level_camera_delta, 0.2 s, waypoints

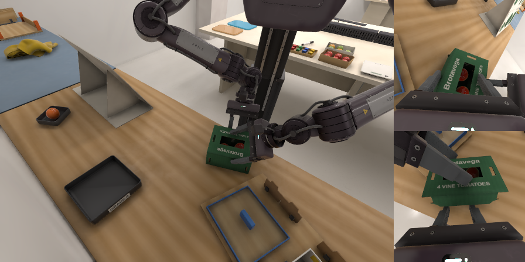R 160 523 531, -14 85 -51, -97 0 26, 47. L 134 490 442, -63 70 34, 2 -41 91, 90. Base. Camera 1373, 1 69 72, 100 -2 0

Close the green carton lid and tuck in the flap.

R500500500500500500500 L500500501499500500500 B500500500
